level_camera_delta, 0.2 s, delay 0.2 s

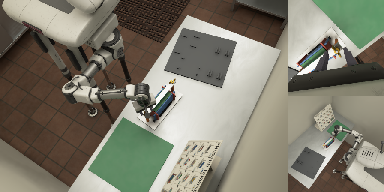R -105 1269 541, 0 100 -1, -91 0 -42, 46. Base. Camera 1416, -8 89 44, 100 9 0

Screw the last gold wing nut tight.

R499508496500500500460 B500500500
